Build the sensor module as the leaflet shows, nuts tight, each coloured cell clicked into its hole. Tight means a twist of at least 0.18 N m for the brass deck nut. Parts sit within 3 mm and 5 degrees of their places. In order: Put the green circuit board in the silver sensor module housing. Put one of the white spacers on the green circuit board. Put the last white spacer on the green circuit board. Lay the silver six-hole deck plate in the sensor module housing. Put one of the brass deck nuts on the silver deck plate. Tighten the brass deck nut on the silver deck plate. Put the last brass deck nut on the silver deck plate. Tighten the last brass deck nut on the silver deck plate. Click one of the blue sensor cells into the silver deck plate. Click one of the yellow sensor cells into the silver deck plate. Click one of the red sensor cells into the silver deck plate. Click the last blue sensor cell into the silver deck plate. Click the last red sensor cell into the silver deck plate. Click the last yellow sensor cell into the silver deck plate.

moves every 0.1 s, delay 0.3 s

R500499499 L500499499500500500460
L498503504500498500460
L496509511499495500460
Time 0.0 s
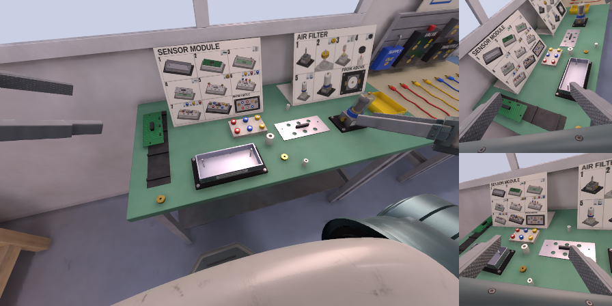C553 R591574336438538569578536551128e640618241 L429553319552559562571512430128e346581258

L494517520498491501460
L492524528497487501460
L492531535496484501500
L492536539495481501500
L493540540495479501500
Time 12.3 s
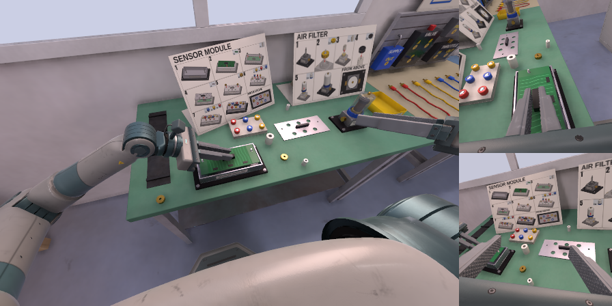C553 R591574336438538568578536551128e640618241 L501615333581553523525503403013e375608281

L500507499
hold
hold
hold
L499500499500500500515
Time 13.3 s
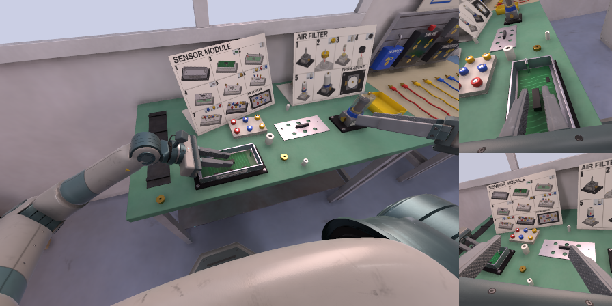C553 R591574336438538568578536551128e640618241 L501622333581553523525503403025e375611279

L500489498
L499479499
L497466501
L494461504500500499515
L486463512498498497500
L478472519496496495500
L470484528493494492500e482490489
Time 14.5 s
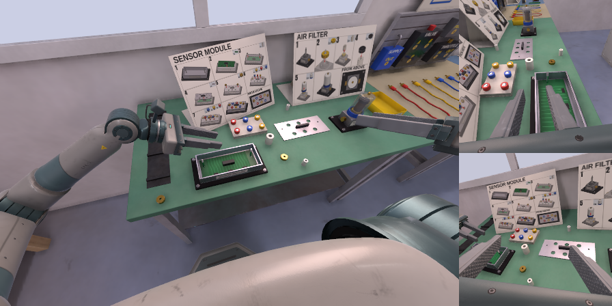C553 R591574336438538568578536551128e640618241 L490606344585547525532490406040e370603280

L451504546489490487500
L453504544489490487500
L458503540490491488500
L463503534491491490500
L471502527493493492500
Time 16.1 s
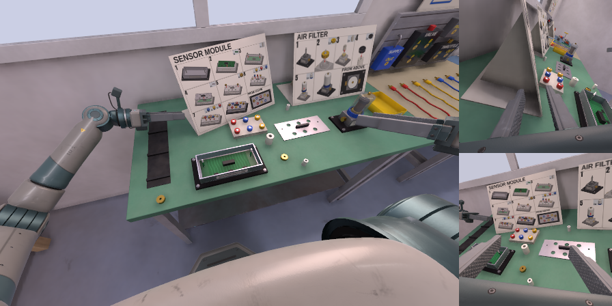C553 R591575335438538568578536551128e640618241 L456609378589525537545451425040e370608274

L523505507
L522505507
L521504506
L518504505
L512502503
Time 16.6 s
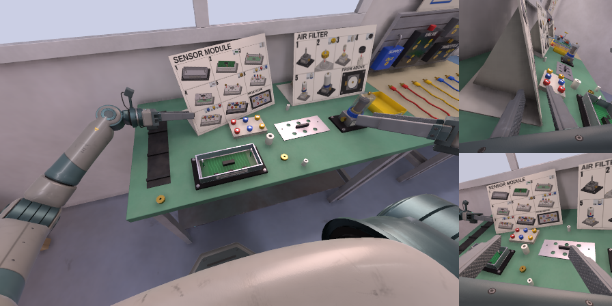C553 R591575335438538568578536551128e640618241 L465611382590525537544451425040e375610279

hold
hold
L499499499500500500460
hold
hold
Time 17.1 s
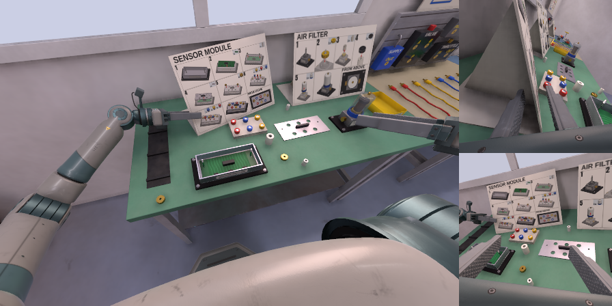C553 R591575335438538568578536551128e640618241 L470612383589525537545451425040e378611281

hold
L500499498
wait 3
L494499501500502500500
L489499503500504500500
L484499506500505500500
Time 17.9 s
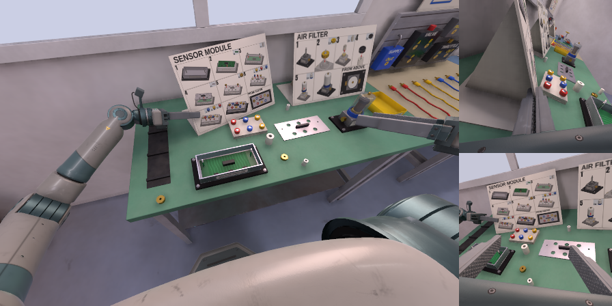C553 R591575335438538568578536551128e640618241 L470612384589526537545450426003e378611281

L483499507501505500500
L483499507501505500500
L483499507501505500500
L482499507500505500500
L482499507500504500500
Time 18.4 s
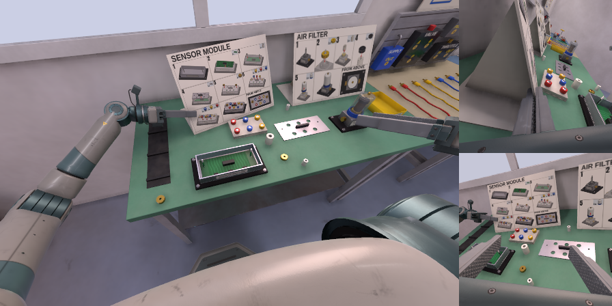C553 R591575335438538568578536551128e640618241 L466612385591526532541450423003e379609284

L483499507500504500500
L483499507501504500500
L483499507501505500500
L482499507501505500500
L483499507500505500500
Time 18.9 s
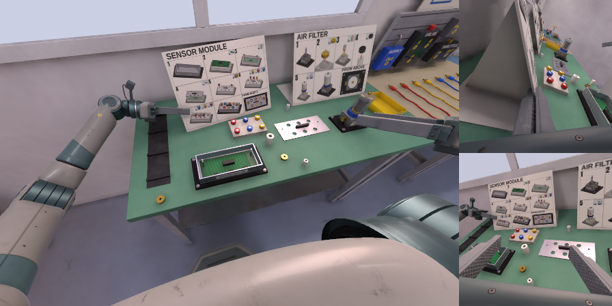C553 R591575335438538568578536551128e640618241 L459612389594526524534450420003e381605289

L483499507500505500500
L483499507500504500500
L485499506500504500500
L489499503
L494499501
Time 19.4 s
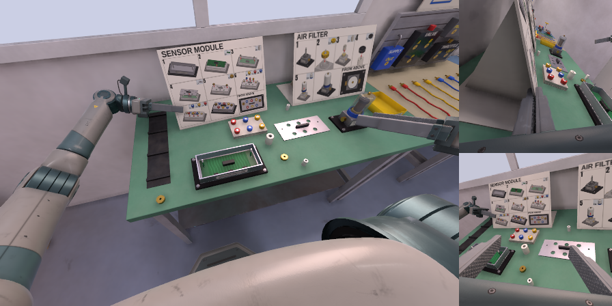C553 R591575335438538568578536551128e640618241 L451612392596525515526450417003e386598298

hold
hold
hold
L499499499501500500531
hold
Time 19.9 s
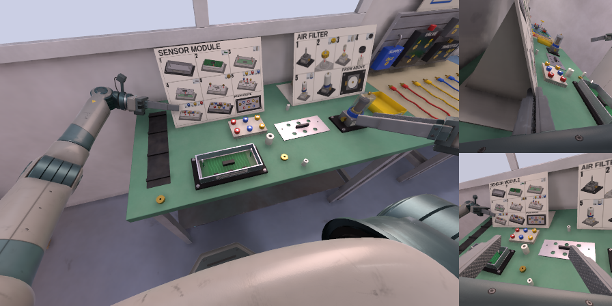C553 R591575335438538568578536551128e640618241 L447612394596525512524450417003e387595300

hold
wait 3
R497505498499498497460 L491497497
R494511498498495495460 L482494496
R490518498497492491460 L473492495
R488523498496490489460 L469491494
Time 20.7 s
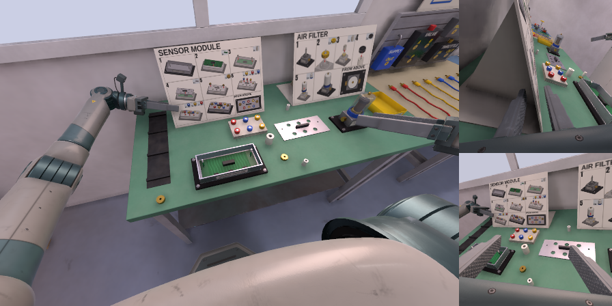C553 R591575335438538568578536551128e640618241 L447612394596525512524451416034e387595300

R486529497496487486460 L471490491500500501500
R484532497496486484500 L476489487500498502500
R483534496496484483500 L486491484500495507500
R483534496497484482500 L494493481501492511500
R483534496497483482500 L501493477502490514500
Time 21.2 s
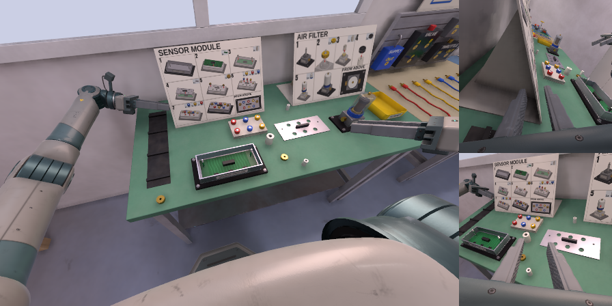C553 R586584335436551557575528560043e643614243 L436609391596526513524451416034e381592297

R483533495498483483500 L505493473502489516500
R484532496499483483500 L507492470502488517500
R485531496499484484500e514478518 L507491469503488517500
R487528497500485485500e513477518 L507490468503488517500
R489524497500487487500 L506490468503488517500
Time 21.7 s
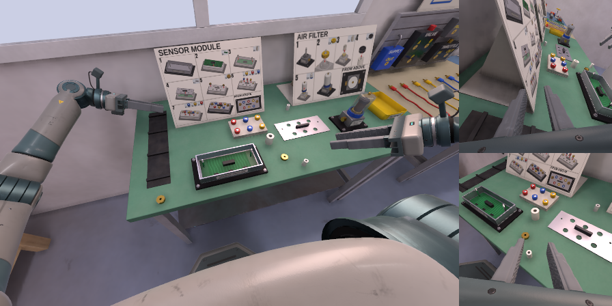C553 R579599334439569539563512576043e649607250 L435607383587543525544459420034e365593281

R492518498501489490500 L506490468502488517500
R494513498500492493500 L506490468502488517500
R496507498500495496500 L506490469502488517500
L506490470502489517500
L504491473502490515500
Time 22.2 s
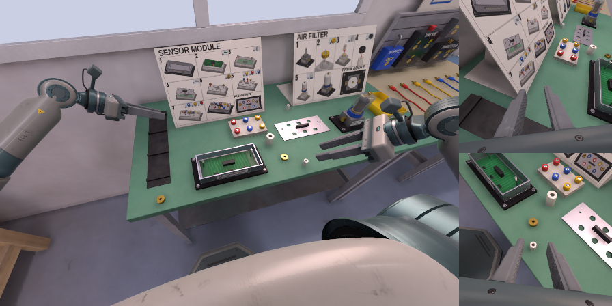C553 R574611333448581527548501588043e653599256 L438603370566562542567477430034e353583269

L504492477501491512500
L502494482501493510500
L502495486500495507500
L501496491500497504500
L500498495
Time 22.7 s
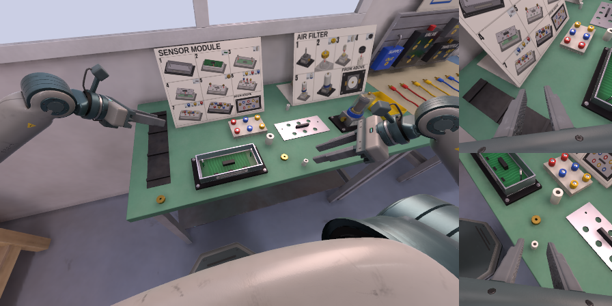C553 R573612333449582526545500589043e654598257 L440600359544573552580494440034e351577269

hold
hold
hold
hold
hold
R499498498
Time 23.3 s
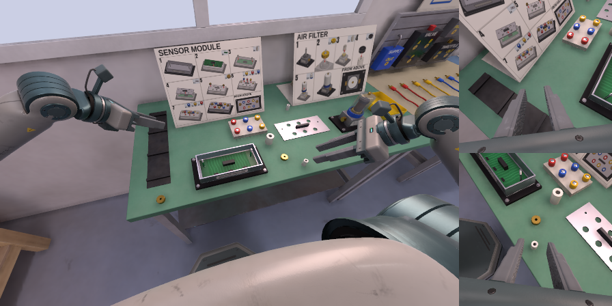C553 R573612333449582526545500589043e654598257 L441599356537575554583499444034e351575271

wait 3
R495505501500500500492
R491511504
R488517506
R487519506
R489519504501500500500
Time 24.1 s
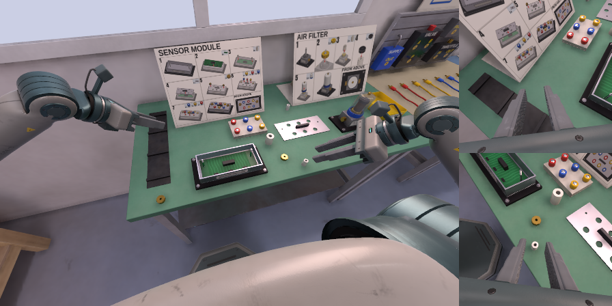C553 R572613333449582526545500589035e654598258 L441599356537575554583500444034e351575271

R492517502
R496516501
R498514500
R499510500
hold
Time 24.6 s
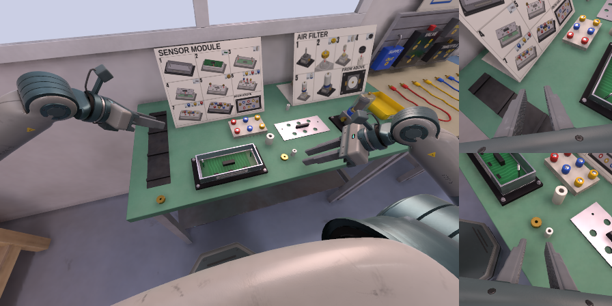C553 R568622336449582526545500589035e653600258 L441599356537575554583500444034e351575271

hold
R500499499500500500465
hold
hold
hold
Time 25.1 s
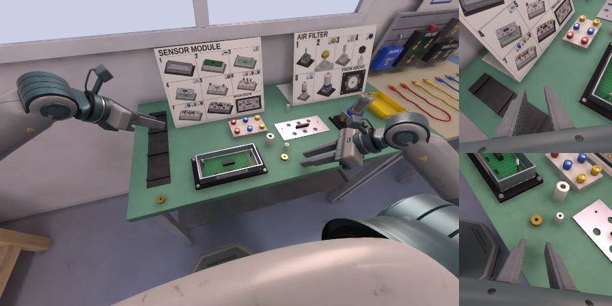C553 R568625336449582526545500589034e652601257 L441599356537575554583499444034e351575271

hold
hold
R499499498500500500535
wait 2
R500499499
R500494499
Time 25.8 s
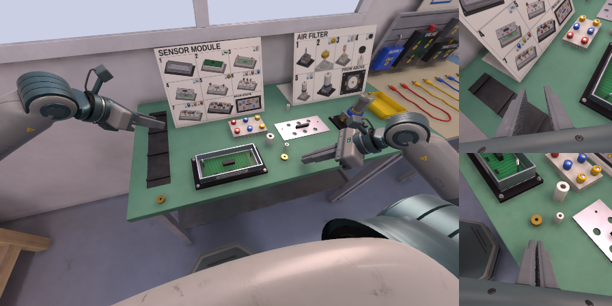C553 R568625336449582526545500589018e652601257 L441599356537575554583499444034e351575271

R501485499
R504477497
R509472495
R512473492
R514477491
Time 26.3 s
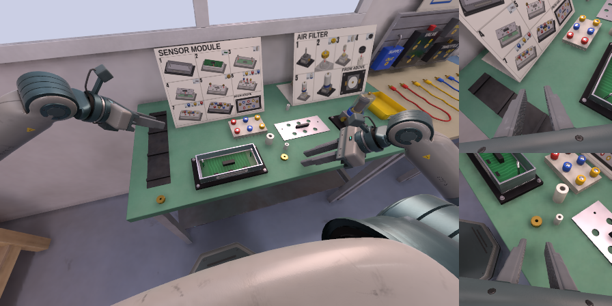C553 R568622336449582526545500589035e652601258 L441599356537575554583499444034e351575271

R511484492
R506491495
R502496498
hold
hold
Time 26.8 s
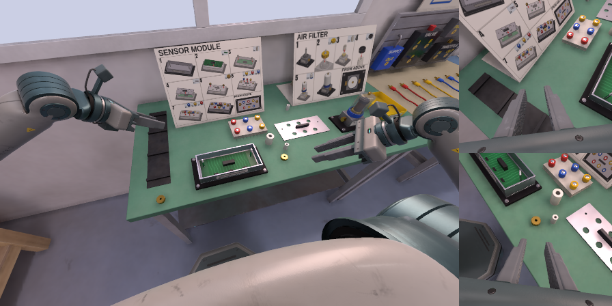C553 R573612333449582526545500589035e653599257 L441599356537575554583499444034e351575271

R500499499
R499499500
R494500506e504491509
R487501513e506484519
R479502523e508475533
R473502531e509467543
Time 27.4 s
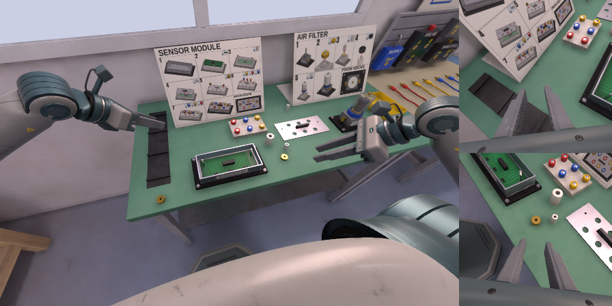C553 R573612333449582526545500589035e653599258 L441599356537575554583499444034e351575271

R468504537e509454551
R465506539e508441555
R469510535e506435550
R475513528e503434542
R486516517e500450527
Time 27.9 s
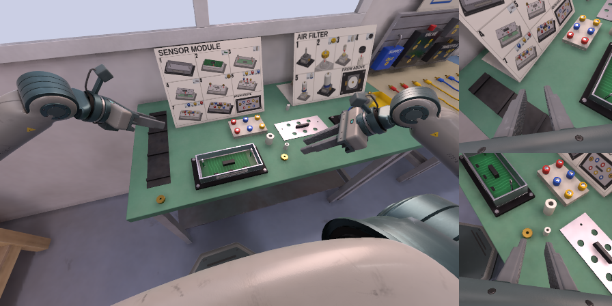C553 R564613344449582525545500589035e657587272 L441599356537575554583500444034e351575271

R493517508
R498518502e499493505
R499517500e499508501
R500512499
hold
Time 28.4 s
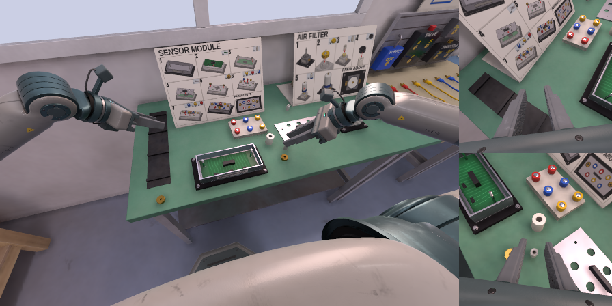C553 R555620355449582525545500589035e658563288 L441599355537575554583500444034e351575271

hold
R500499498500501500465
hold
hold
hold
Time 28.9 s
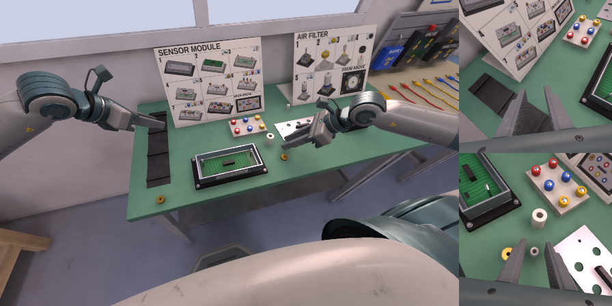C553 R554625355449582526545500589035e658565288 L441599356537575554583499444034e351575271

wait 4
R501499498
hold
hold
R501499498
hold
hold
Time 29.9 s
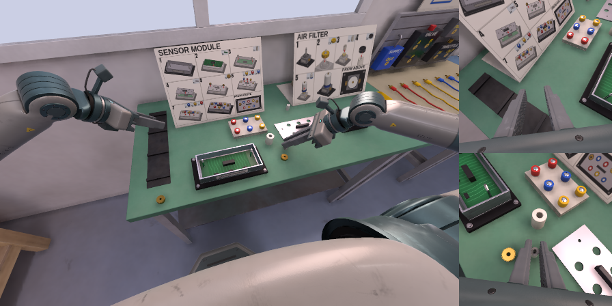C553 R554624355449582526546500589015e658565288 L441599356537575554583499444034e351575271

R500491498
R499483498500499500500
R495479497500497500500
R493481495500495500500
R490483494500493500500
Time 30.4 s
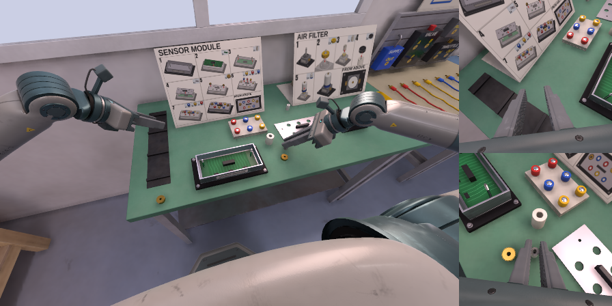C553 R554624355449582526546500589015e658565288 L441599356537575554583499444034e351575271

R489484494500493500500e494525508
R484484492500491500500e488549513
R477483489500489500500e479564521
R470482487500487500500e469570531
R463479485500484500500e462560541
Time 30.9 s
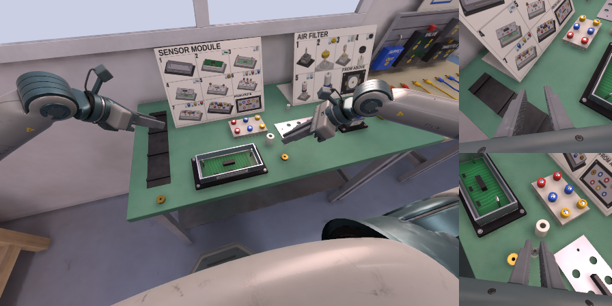C553 R551616354447582522538500592015e656566292 L441599356537575554583499444034e351575271

R457479484500482500500e457546549
R453478482500481500500e453533554
R452480481500481500500
R455484482500482500500
R461491484500484500500
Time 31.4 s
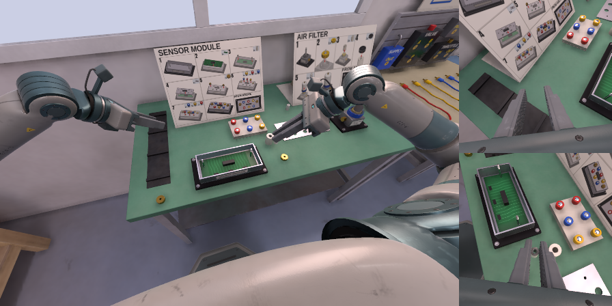C553 R536608348443582510517500599015e641589308 L441599356537575554583500444034e351575271

R471499488500488500500
R483507492500492501500
R493509496
hold
R500502498
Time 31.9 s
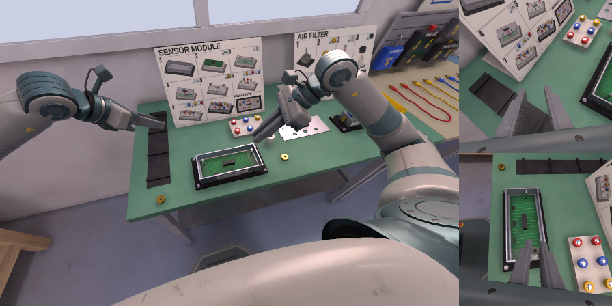C553 R521603342443582497495500600015e626594323 L441599355537575554583499444034e351575271

hold
hold
hold
hold
R499501499
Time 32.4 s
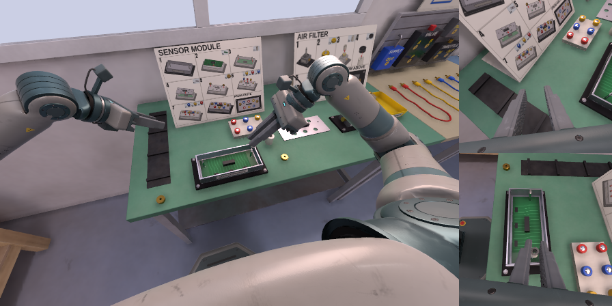C553 R519606341443582495492500600015e625597323 L441598355537575554583499444034e351575271

R498504500499500500500
R497506500
R498507500
R500508499
R500509499500500500500
R500513499
R500517499
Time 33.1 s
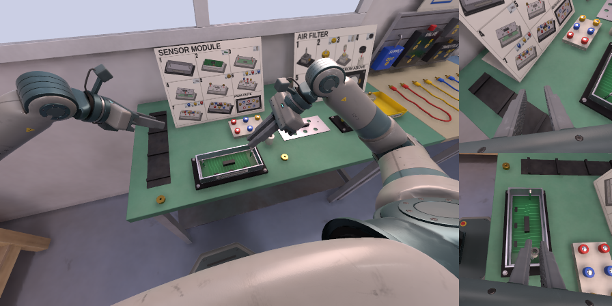C553 R518608341443582494491501600015e625598322 L441598355537575554583499444034e351575271

R500521499
R501521499
R500519499
R500514499
R500508499
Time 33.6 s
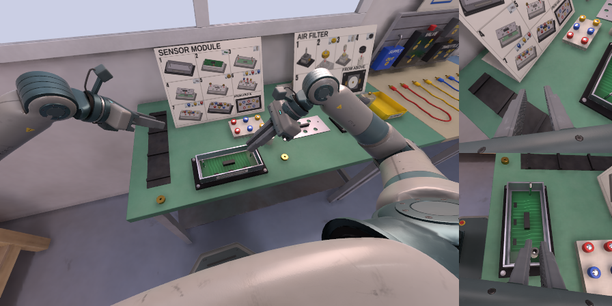C553 R518615341443582494491502600015e626602318 L441598355537575554583499444034e351575271

hold
hold
hold
hold
R500499499500500500515
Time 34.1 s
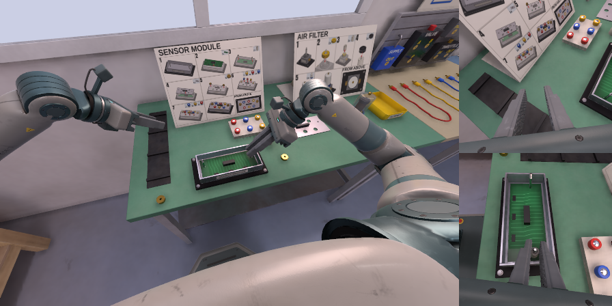C553 R518620341442582494491501600015e627603316 L441598355537575554583499444034e351575271

R500499499500500500506
hold
R500499499
hold
hold
hold
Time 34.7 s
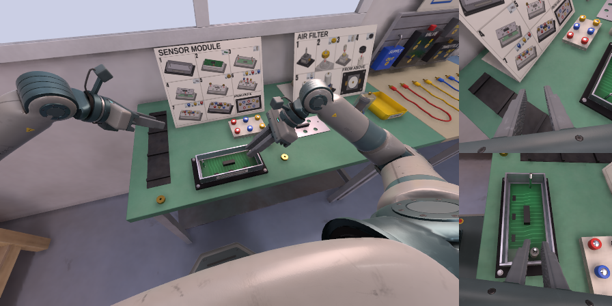C553 R518620341443582494491502600021e627603316 L441598355537575554583499444034e351575271

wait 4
R499500500
hold
hold
R500499499
hold
R500497499
R500490499
R501481499
R503471502500502500500
R507466508500505500522
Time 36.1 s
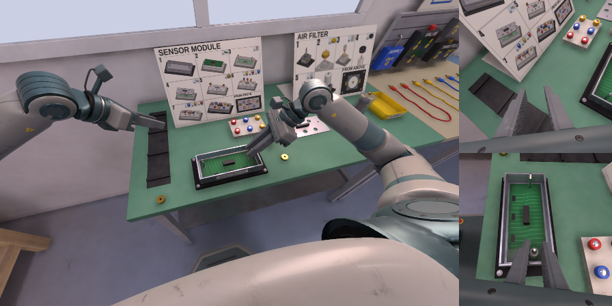C553 R518620342443582494491502600021e626603316 L441598355537575554583499444034e351575271

R516471521500511500500
R525480534500516501500
R533490543501520501500
R537496547501522502500
R539501549501523501500
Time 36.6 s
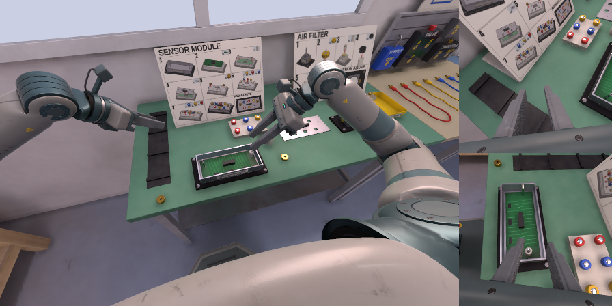C553 R523608348442582500502502600043e629596319 L441599355537575554583499444034e351575271

R539502549501523501500
R539503550502523501500
R539503549502523501500e509497488
R539503549502523500500e507499491
R539503549502523500500
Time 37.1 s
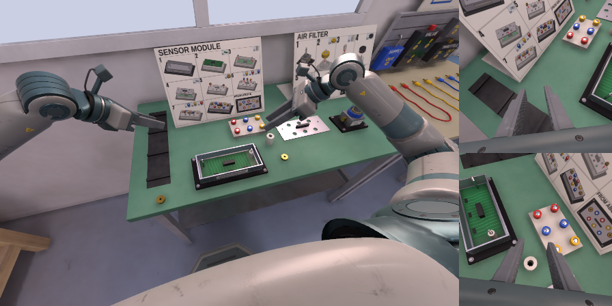C553 R539608369444580520535501594043e639590311 L441598355537575554583499444034e351575271

R539503549502523500500
R539502548501522501500
R539502547501522501500
R538503545502522500500
R534502540502520500500
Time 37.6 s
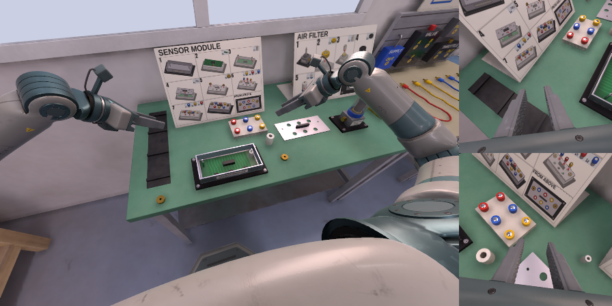C553 R554610389452579537561500579043e641590308 L441598355537575554583499444034e351575271

R529502534502517500500
R523500527501513500500
R517500520501510499500
R510500511501506499500
hold
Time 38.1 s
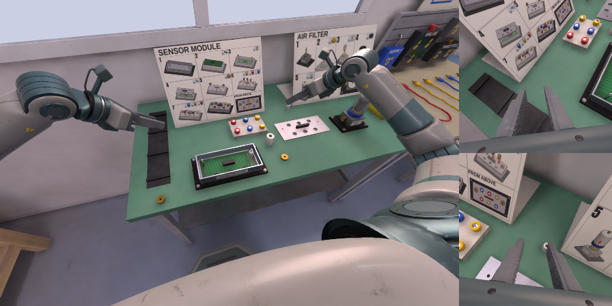C553 R570611408464578551582500557043e640590309 L441598355537575554583500444034e351575271

hold
R500498499
hold
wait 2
R497505503500501500492
R494512507
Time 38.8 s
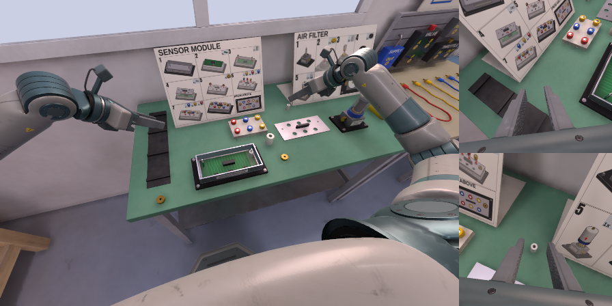C553 R573611411468578554585499552043e639590310 L441598355537575554583500444034e351575271

R492518510
R493520511
R495519508
R496517505500500501500
R497515502
R498514501
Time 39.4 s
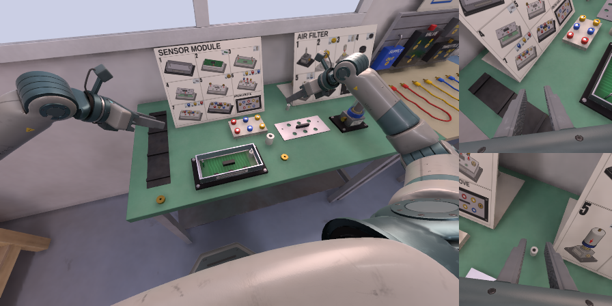C553 R570618415468578554586500552035e635595312 L441598355537575554583499444034e351575270

R499509500
hold
hold
R500499498500500499465
hold
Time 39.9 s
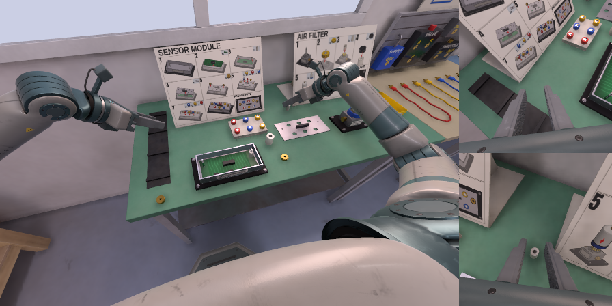C553 R570624416467578553586501552035e635597311 L441598355537575554583499444034e351575270

hold
hold
hold
hold
R498489498
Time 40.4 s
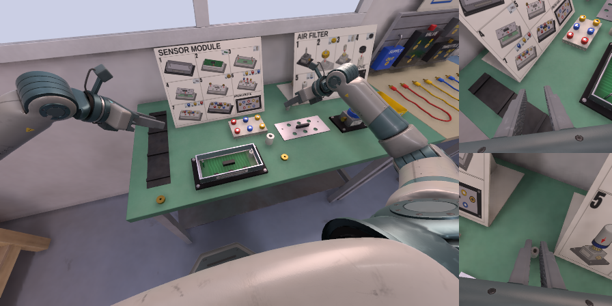C553 R570624416468578553586500552015e635597311 L441598355537575554583499444034e351575271

R495480496500498500500
R486473487500494500500
R474473477500490500500
R462478466500486501500
R453482459500483501500e495502504
R449486454500481501500e493505505
R446488452500481500500
